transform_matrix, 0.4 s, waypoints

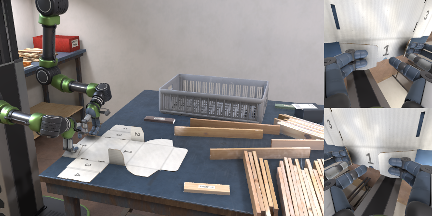R 363 -59 38, -4 50 -87, 7 -86 -50, 43, tips 0 -31 130, 12 29 131, -12 29 132. L 355 46 38, 3 -50 -86, 7 -86 50, 43, tips 0 31 130, 12 -29 131, -12 -29 131. Base. Camera 1251 -1221 717, -36 87 -34, 93 38 -1
right matrix: 0.997 0.065 -0.039 0.363 0.076 -0.863 0.500 -0.059 -0.001 -0.502 -0.865 0.038; gripper: 0.043; thumb: 0.000 -0.031 0.130; index: 0.012 0.029 0.131; middle: -0.012 0.029 0.132
left matrix: 0.997 0.067 0.033 0.355 0.074 -0.862 -0.501 0.046 -0.006 0.502 -0.865 0.038; gripper: 0.043; thumb: 0.000 0.031 0.130; index: 0.012 -0.029 0.131; middle: -0.012 -0.029 0.131
base: 0.000 0.000 0.000

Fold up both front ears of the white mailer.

right matrix: 0.997 0.065 -0.043 0.362 0.078 -0.820 0.566 -0.054 0.002 -0.568 -0.823 0.028; gripper: 0.045; thumb: 0.000 -0.031 0.129; index: 0.012 0.030 0.131; middle: -0.012 0.032 0.133
left matrix: 0.997 0.067 0.049 0.355 0.083 -0.818 -0.569 0.041 0.002 0.571 -0.821 0.028; gripper: 0.045; thumb: 0.000 0.031 0.129; index: 0.012 -0.033 0.132; middle: -0.012 -0.030 0.131
